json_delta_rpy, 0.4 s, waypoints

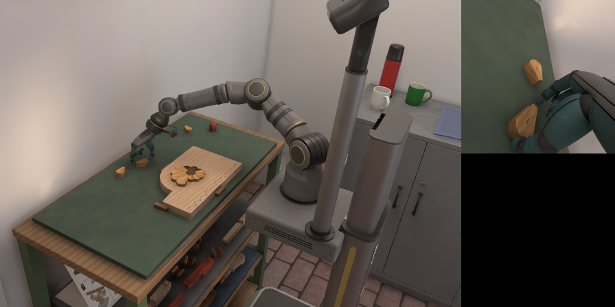R 616 144 45, 1 0 -100, 57 82 0, 35, tips 13 7 104, 12 73 106, 5 37 62. Base. Camera -276 1209 948, 38 -76 -53, -87 -49 7

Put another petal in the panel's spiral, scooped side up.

{"arm": {"position": {"x": 0.0, "y": 0.0, "z": -6.0}, "rotation": {"roll": 0.0, "pitch": -0.1, "yaw": 0.0}, "grip": 0.30, "thumb": {"thumb_x": -0.1, "thumb_y": 7.7, "thumb_z": 0.0}, "index": {"index_x": 0.0, "index_y": -7.9, "index_z": 0.0}, "middle": {"middle_x": 0.0, "middle_y": 0.0, "middle_z": -0.7}}, "base": {"forward": 0.0, "left": -1.1, "turn_left": 0.0}}
